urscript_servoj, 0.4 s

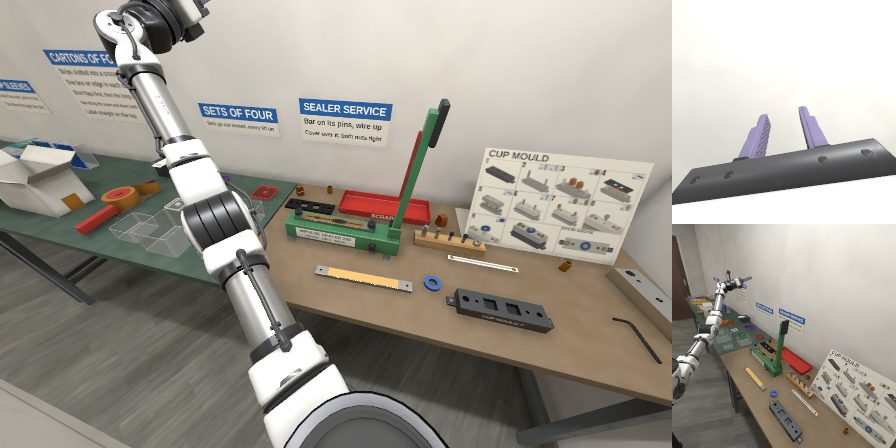R joints -52 98 -6 35 -81 -57 41, 825 487 1403, 93 -12 36, -20 -97 17, 41. Torso joints 538. Base. Camera 251 25 1338, 72 22 -65, 29 -96 0
servoj([-0.9019, 1.7173, -0.1062, 0.6030, -1.4092, -0.9961, 0.7186])
rq_move(160)
set_torso([0.538])
set_base([0.000, 0.000, 0.0000])

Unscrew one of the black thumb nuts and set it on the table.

servoj([-0.9808, 1.7336, 0.2924, 0.5957, -1.4023, -1.2463, 0.6838])
